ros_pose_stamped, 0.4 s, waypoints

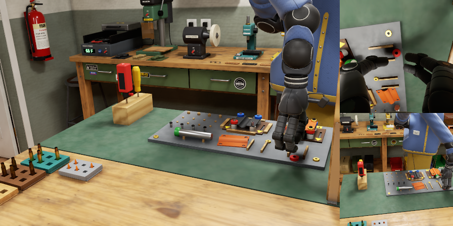R 659 265 52, 0 0 -100, 98 21 0, 36, tips 0 -30 159, 15 28 160, -15 28 160. Camera 1516 794 515, -59 -74 -34, -77 64 -6
pose: {position: {x: 0.6586, y: 0.2648, z: 0.0519}, orientation: {x: -0.627, y: -0.779, z: 0.000, w: 0.001}}
gripper: {position: 0.0355}
thumb: {thumb_x: 0.0000, thumb_y: -0.0300, thumb_z: 0.1586}
index: {index_x: 0.0152, index_y: 0.0283, index_z: 0.1597}
middle: {middle_x: -0.0152, middle_y: 0.0279, middle_z: 0.1601}

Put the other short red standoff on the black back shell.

pose: {position: {x: 0.6585, y: 0.2644, z: 0.0497}, orientation: {x: -0.627, y: -0.779, z: 0.001, w: 0.001}}
gripper: {position: 0.0323}
thumb: {thumb_x: 0.0000, thumb_y: -0.0291, thumb_z: 0.1574}
index: {index_x: 0.0152, index_y: 0.0274, index_z: 0.1606}
middle: {middle_x: -0.0152, middle_y: 0.0260, middle_z: 0.1601}
